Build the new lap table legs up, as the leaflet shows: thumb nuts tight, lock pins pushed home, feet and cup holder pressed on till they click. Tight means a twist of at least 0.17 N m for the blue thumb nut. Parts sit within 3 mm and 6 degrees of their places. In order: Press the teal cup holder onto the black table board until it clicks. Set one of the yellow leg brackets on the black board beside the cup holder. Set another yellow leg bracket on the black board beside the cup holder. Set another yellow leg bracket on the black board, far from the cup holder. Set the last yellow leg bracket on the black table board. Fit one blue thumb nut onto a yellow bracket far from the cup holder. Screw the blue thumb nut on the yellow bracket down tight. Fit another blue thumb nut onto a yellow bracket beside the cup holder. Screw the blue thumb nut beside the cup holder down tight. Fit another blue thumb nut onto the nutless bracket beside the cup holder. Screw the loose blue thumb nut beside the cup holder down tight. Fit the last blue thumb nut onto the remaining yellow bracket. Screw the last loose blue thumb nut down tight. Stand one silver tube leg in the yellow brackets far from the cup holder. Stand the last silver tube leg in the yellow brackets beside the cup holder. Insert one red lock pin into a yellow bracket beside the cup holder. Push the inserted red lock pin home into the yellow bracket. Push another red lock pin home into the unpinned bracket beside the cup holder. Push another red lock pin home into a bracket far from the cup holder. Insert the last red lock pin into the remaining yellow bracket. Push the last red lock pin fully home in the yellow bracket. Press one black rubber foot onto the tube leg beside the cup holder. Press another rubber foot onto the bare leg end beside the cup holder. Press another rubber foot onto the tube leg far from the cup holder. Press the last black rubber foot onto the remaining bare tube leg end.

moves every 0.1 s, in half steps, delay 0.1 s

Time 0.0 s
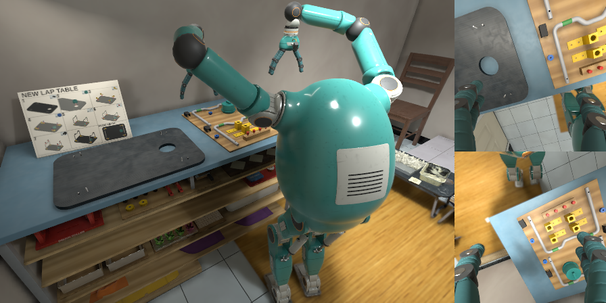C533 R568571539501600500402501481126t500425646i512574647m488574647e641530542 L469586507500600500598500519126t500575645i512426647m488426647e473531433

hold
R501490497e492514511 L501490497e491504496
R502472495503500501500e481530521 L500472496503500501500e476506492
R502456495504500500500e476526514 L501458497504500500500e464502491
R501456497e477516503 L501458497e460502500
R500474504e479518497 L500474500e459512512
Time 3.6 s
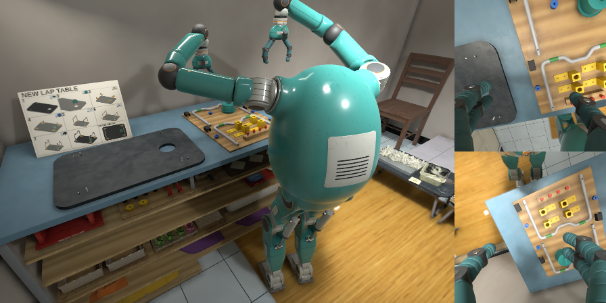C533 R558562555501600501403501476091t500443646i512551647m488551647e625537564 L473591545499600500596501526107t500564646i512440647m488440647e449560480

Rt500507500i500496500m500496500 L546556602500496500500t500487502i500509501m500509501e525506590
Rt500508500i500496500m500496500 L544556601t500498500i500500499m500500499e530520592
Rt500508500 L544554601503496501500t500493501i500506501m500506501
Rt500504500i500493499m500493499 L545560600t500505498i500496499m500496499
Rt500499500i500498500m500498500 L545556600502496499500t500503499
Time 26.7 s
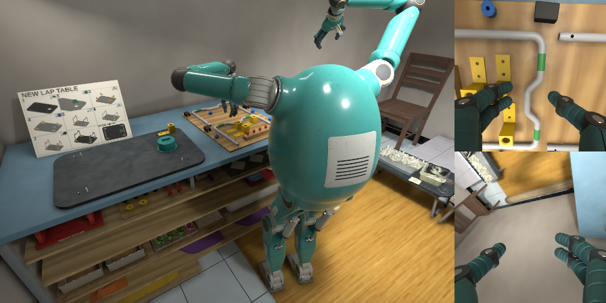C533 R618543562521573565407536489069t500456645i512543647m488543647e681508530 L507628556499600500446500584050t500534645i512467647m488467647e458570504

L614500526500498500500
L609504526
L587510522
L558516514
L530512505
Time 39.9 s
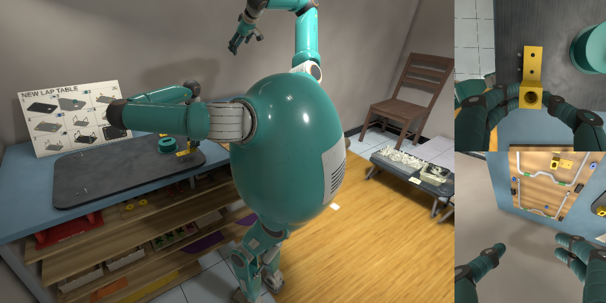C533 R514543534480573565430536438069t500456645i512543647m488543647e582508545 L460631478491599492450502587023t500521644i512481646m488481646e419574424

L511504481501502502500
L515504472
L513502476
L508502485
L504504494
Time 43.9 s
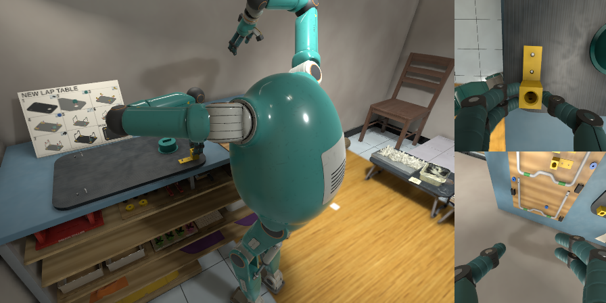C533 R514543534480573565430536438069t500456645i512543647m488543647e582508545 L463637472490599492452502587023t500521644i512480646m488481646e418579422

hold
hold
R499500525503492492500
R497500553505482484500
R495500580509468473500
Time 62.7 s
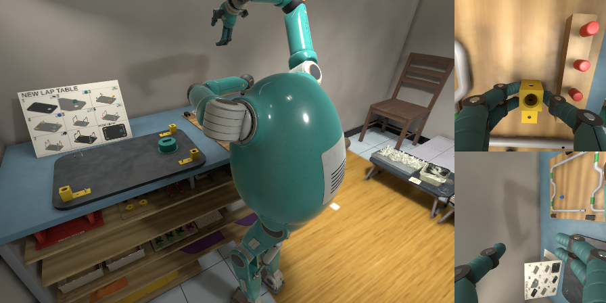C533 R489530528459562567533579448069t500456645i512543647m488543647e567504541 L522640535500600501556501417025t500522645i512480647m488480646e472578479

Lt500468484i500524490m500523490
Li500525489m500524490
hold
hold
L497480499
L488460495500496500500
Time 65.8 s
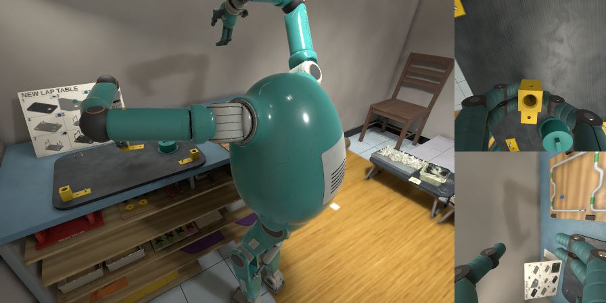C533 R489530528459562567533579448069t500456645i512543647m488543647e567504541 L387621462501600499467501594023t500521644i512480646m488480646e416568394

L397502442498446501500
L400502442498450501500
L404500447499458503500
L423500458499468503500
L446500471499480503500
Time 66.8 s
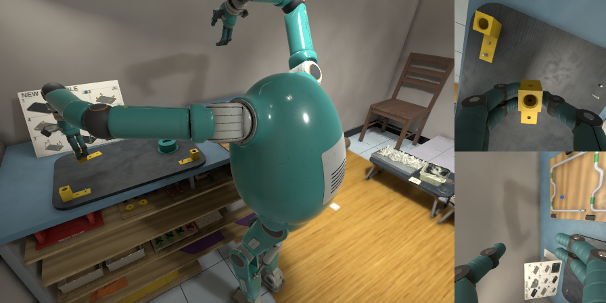C533 R489530528459562567533579448069t500456645i512543647m488543647e567504541 L358621446501600499427501568023t500521644i512480646m488480646e416568400

hold
B500501498
B501505494
B502512489
B503518483
B504523477
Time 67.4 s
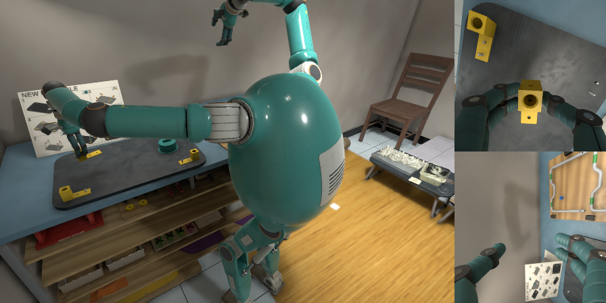C533 R489530527461562568532579447069t500456645i512543647m488543647e567504537 L355621449500600499429501571023t500521644i512480646m488480646e411568401

B505527473
B506531470
B507533467
B507534465
B507534465
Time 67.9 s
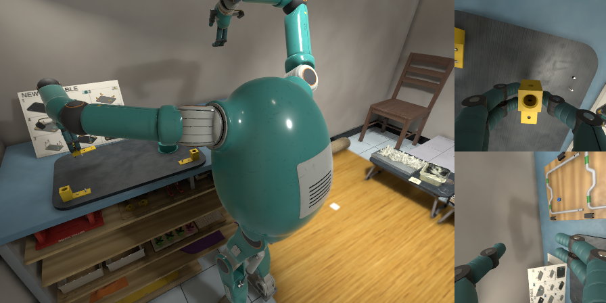C533 R485530523469562573525579444069t500456645i512543647m488543647e564504523 L343621461500600499438501579023t500521644i512480646m488480646e393568407

B507534466
B506532468
B505528472
B504524476
B504520480
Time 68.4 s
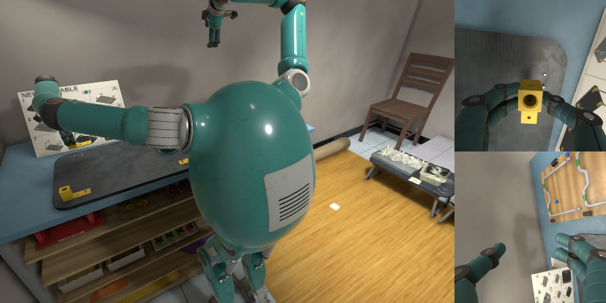C533 R481530519478562576519579441069t500456645i512543647m488543647e560504510 L333621474500600499448501585023t500521644i512480646m488480646e377568415

B503514485
B502508491
hold
hold
hold
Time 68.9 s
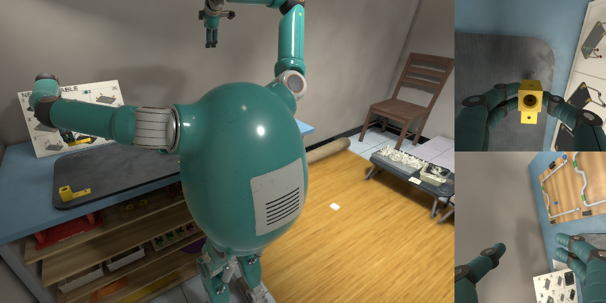C533 R481530518481562576517579441069t500456645i512543647m488543647e559504507 L331621478500600499450501587023t500521644i512480646m488480646e373568417

hold
hold
L500522504
L502542508501502502500
L502550508
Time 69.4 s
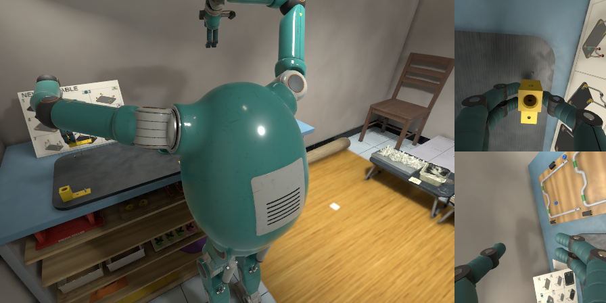C533 R481530518480562576517579441069t500456645i512543647m488543647e559504507 L331625479500600499451501587023t500521644i512480646m488480646e373571418

L499542507503502501500
L500526504
hold
hold
Lt500471486i500526489m500525490
L496500497
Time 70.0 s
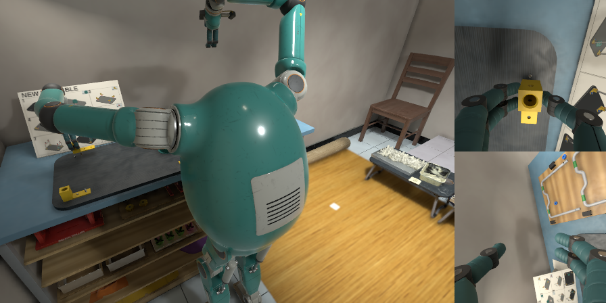C533 R481530518480562576517579441069t500456645i512543647m488543647e559504507 L331631480499600500452500587023t500521644i512480646m488480646e373573418

L480502487
L463502476497500499500
L461502475
L468500480497500499500
L478500487
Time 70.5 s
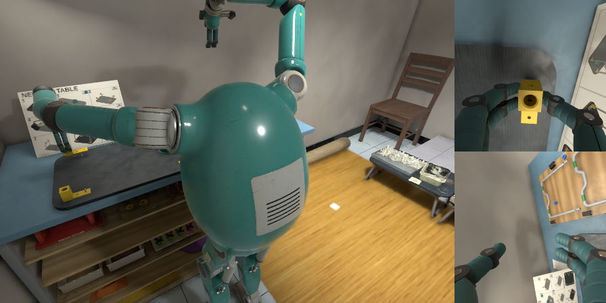C533 R480530518480562576517579441069t500456645i512543647m488543647e559504507 L323632475500600499451501587023t500521644i512480646m488480646e374573421

L487500491
L494504496
L497508499
L500510500
L500510500
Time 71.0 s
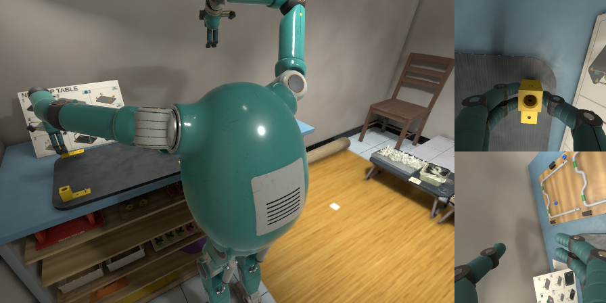C533 R481530518480562576517579441069t500456645i512543647m488543647e559504507 L321633474500600498451502587023t500521644i512480646m488480646e375574423

L500512500
L500516500
L500520500
L500520500
L502514499
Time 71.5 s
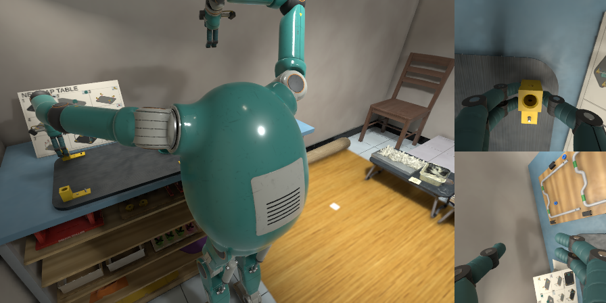C533 R481530518480562576517579441069t500456645i512543647m488543647e559504507 L321638474500600498451501587023t500521644i512480646m488480646e375576423

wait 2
Lt500477490i500520492m500519493
L500500500t500492497i500507498m500506498
Lt500501500i500499500m500499500
L500496500t500502500i500498500m500498500
L500482500t500503500i500497500m500497500
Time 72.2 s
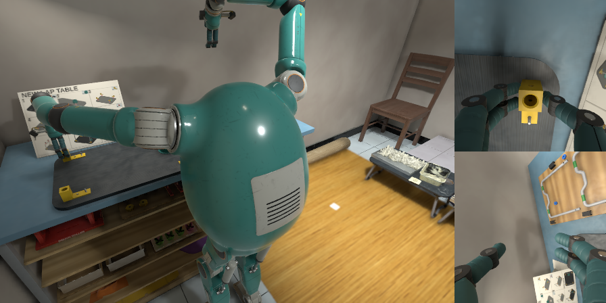C533 R481530518480562576517579441069t500456645i512543647m488543647e559504507 L321638474500600498451502587027t500523645i512479647m488479646e375576423

L503466501t500503500i500496500m500496500
L513458505t500503500
L529460510500502500500i500496500m500497500
L562466521m500498500
L590470529500504500500m500498500
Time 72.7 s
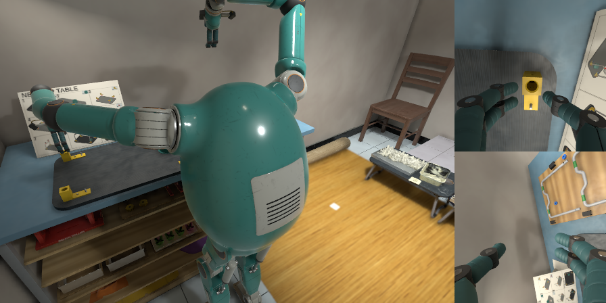C533 R481530518480562576517579441069t500456645i512543647m488543647e559504507 L326629475500600498452501588035t500527645i512474647m488475646e373572417

L605474531500504500500t500501501
L607476532502504499500
L609480535501506497500
L609484535501506497500
L612486536501506497500
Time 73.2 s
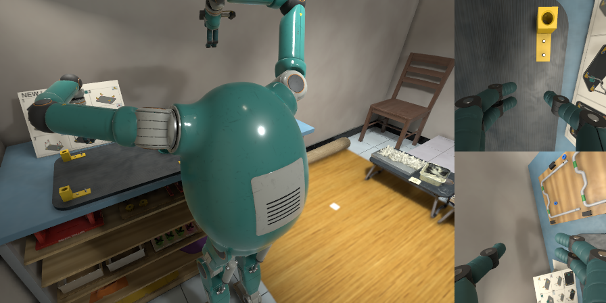C533 R481530518480562576517579441069t500456645i512543647m488543647e559504507 L355623484499600499456501590038t500528646i512473647m488473646e372569412

L613488533499506498500
L611490534499506498500
L611494534502506499500
L611496534502506499500
L611498534499508498500
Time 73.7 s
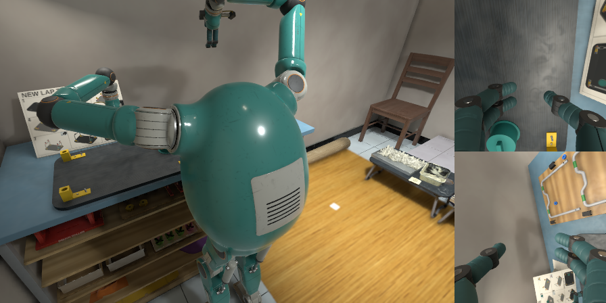C533 R481530518481562576517579441069t500456645i512543647m488543647e559504507 L386620493499600499461500592038t500528646i512473647m488473646e374570421

L611498534499508498500
L613500533500506500500
L610500533502506499500
L613502533501508497500
L613504533499508498500
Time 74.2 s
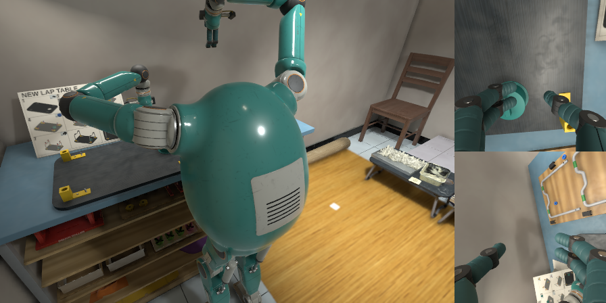C533 R481530518481562576517579441069t500456645i512543647m488543647e559504507 L416620502499600500468500595038t500528646i512473647m488473646e383572439

L610506533500506500500
L610510533502506499500
L610512533502506499500
L610516533500506500500
L610520533500506500500
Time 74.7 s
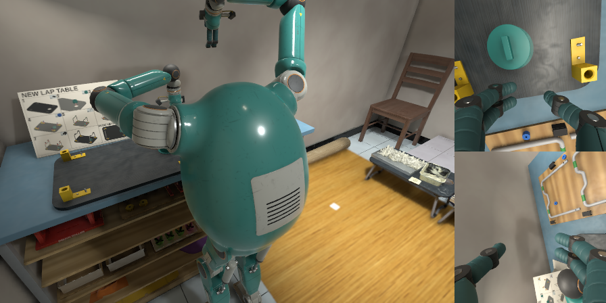C533 R481530518481562576517579441069t500456645i512543647m488543647e559504507 L447623510499600500474500596038t500528646i512473647m488473646e400574458

L610524533502506499500
L607526532
L605530531502504499500
L598532527502504499500
L575532521502504499500
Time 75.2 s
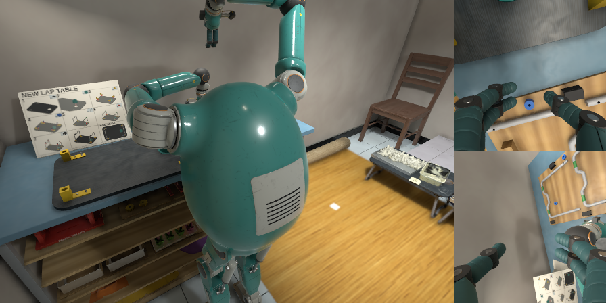C533 R481530518481562576517579441069t500456645i512543647m488543647e559504507 L476630519499600500478500598038t500528646i512473647m488473646e423577471

L550526515
L524516508
hold
hold
hold
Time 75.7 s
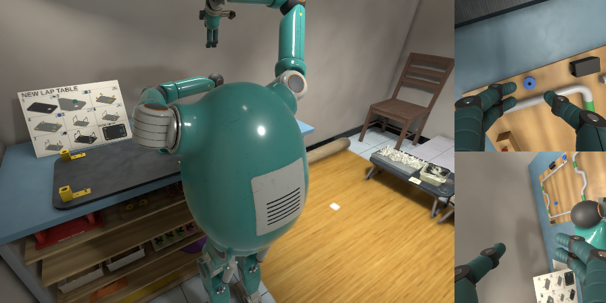C533 R481530518480562576517579441069t500456645i512543647m488543647e559504507 L486635522499600500479499598038t500528646i512473647m488473646e430578473

L496514500t500495500i500504500m500504500
L493526499498500501500t500494500i500505500m500505500
L495534498i500505500
L497534499t500494500i500505500m500505500
L499528498t500494500i500505500m500505500
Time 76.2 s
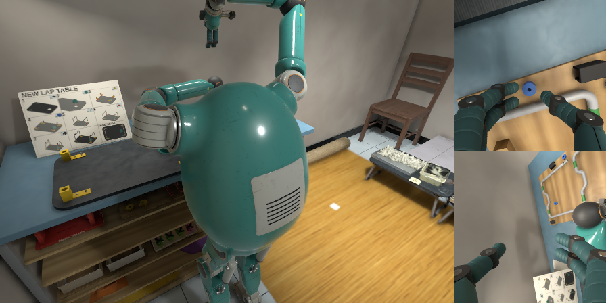C533 R481530518480562576517579441069t500456645i512543647m488543647e559504507 L485640521499600500479500598028t500522646i512477647m488477646e429582473

L500520500t500494500i500505500
Lt500494500i500505500m500505500
L500504500t500494500i500505500m500505500
Lt500499500i500505500
Lt500496498i500502499m500502499
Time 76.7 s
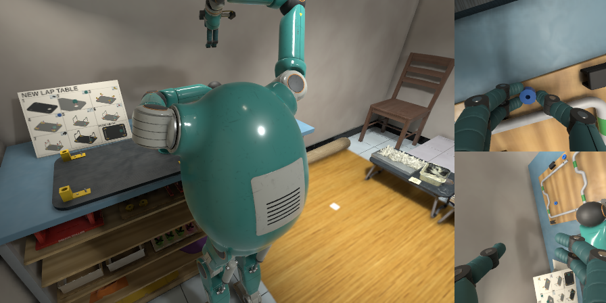C533 R481530518480562576517579441069t500456645i512543647m488543647e559504507 L484644521499600500479500598015t500515646i512483647m488483647e429583473

Lt500491496i500506498m500506498
Lt500485493i500509496m500509496
L500498500t500484493i500511496m500511496
L496480500500498500500i500512496m500512496
L487462497500496500500
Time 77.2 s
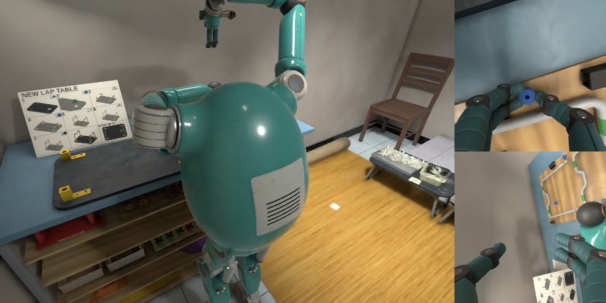C533 R481530518480562576517579441069t500456645i512543647m488543647e559504507 L484644521499600500479500598012t500513645i512484647m488483646e429583473

L459456489500486500500
L428456480500472500500
L404460474500462500500
L395462472498454501500
L392466471497448499500
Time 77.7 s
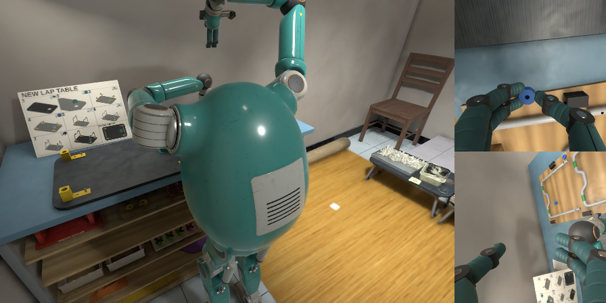C533 R480530518480562576517579441069t500456645i512543647m488543647e559504507 L467632517499600500457499590012t500513645i512484647m488483646e410577465

L391470469497444499500
L388476468498440501500
L388480468498438501500
L388486468498436501500
L386488469498432501500
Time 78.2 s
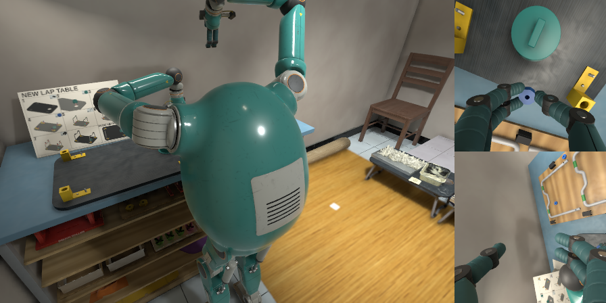C533 R481530518480562576517579441069t500456645i512543647m488543647e559504507 L440625509500600499419500558012t500513645i512484647m488483646e393575452

L386494469498432501500
L386498469500432500500
L386500467500430500500
L386500467498430501500
L386502467499430503500
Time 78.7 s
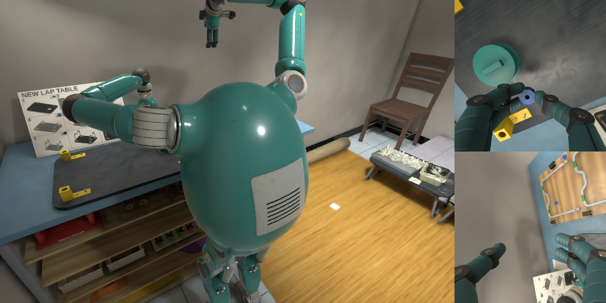C533 R481530518480562576517579441069t500456645i512543647m488543647e559504507 L405623500501600499401501490012t500513645i512484647m488483646e378573429

L386504467499430503500
L386506469498434501500
L386510467498436501500
L387512467501436502500
L388514468501440502500
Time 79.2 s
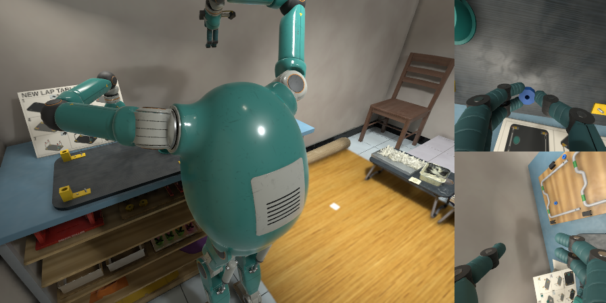C533 R481530518480562576517579441069t500456645i512543647m488543647e559504507 L374625491501600499427500432012t500513645i512484647m488483646e373572416

L390518467498444501500t500487495i500512495m500512495
L390522467498448501500
L393526468499452503500
L401526471501458502500
L421528477501470502500
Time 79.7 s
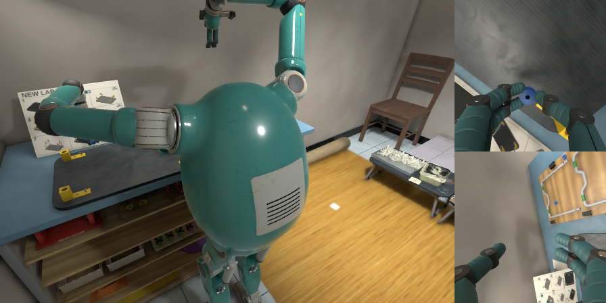C533 R481530518480562576517579441069t500456645i512543647m488543647e559504507 L344631483502600499470500405012t500514645i512485646m488484646e373574415

L448526486499484503500
L476516492499494503500
L493504499
hold
hold
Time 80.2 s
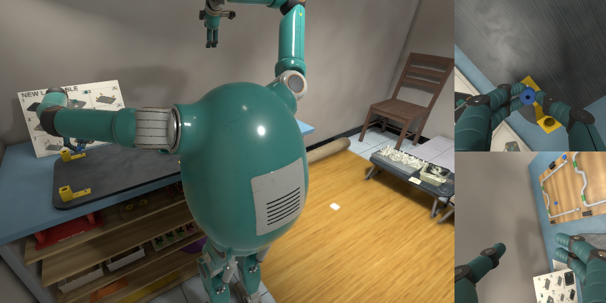C533 R481530518480562576517579441069t500456645i512543647m488543647e559504507 L334635480501600500481500402012t500514645i512485646m488484646e373576417

hold
hold
L500514500503498501500
L500528500
L500530500
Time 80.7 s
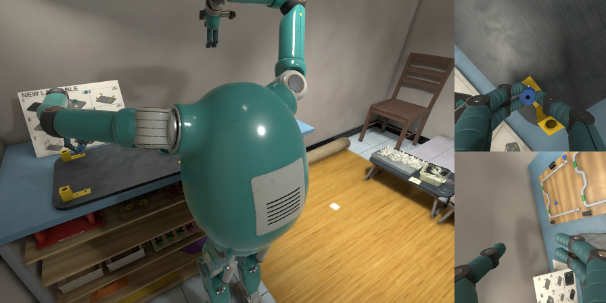C533 R481530518480562576517579441069t500456645i512543647m488543647e559504507 L334638480500600501481501402012t500514645i512485646m488484646e373577417

L498524501501508502500
L498514501499546503500
L499504503497586504500
L497502504493606504500
L498500505493610504500
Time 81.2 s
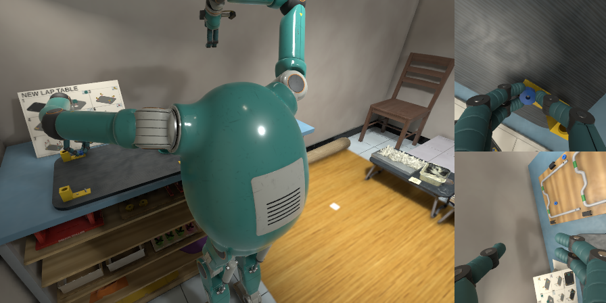C533 R481530518480562576517579441069t500456645i512543647m488543647e559504507 L334641481498600499433498425012t500514645i512485646m488485646e374578418

L500500504492610502500
L500500504492610502500t500485493i500510496m500510497
L500500504491610500500
L500500504492610497500
L502500504493610495500
